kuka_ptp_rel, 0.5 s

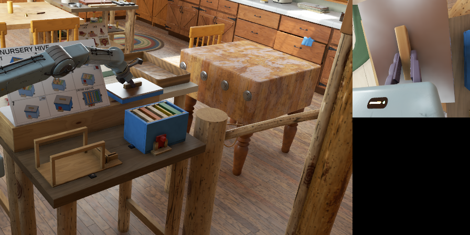R joints -5 76 27 33 -58 46 -162, 886 153 156, 62 1 -78, 2 -100 0, 20. Torso joints 580. Base. Camera -177 -1275 852, 63 65 -43, 75 -65 10

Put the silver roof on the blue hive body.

PTP_REL {A1 2.33, A2 -4.34, A3 0.39, A4 4.48, A5 0.67, A6 0.18, A7 -0.65}
GRIP(0.0)
